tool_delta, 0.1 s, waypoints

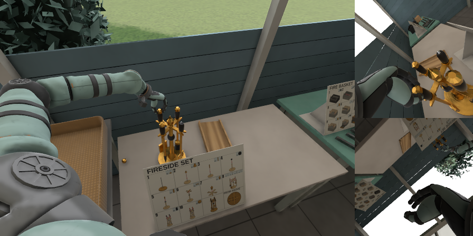R 618 392 80, 73 2 68, -68 5 73, 16, tips 13 25 105, 20 54 105, 6 53 105. L -82 495 560, -1 100 -1, -81 -2 -59, 16, tips 13 -26 104, 20 -53 105, 6 -55 105. Base. Head 32 44. Camera 830, 0 69 72, 100 0 0

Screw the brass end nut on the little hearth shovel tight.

R500501500500499500499t500500500i500500500m500500500 L500499500501500572486t501482494i498508498m499508497 B500500500 E499500
